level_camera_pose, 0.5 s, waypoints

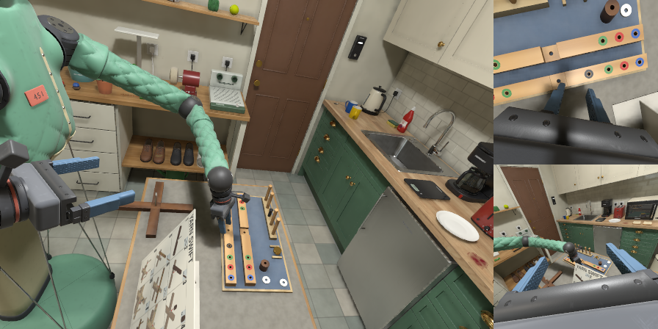R -173 341 374, 66 18 73, 75 -5 -66, 110. L 88 782 706, 26 96 -9, -34 0 -94, 40. Camera 872, 12 57 82, 98 -21 0
R457585343566518573575495434110 L522696426526596491466500406040

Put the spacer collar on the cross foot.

L561700402536590475442500418040
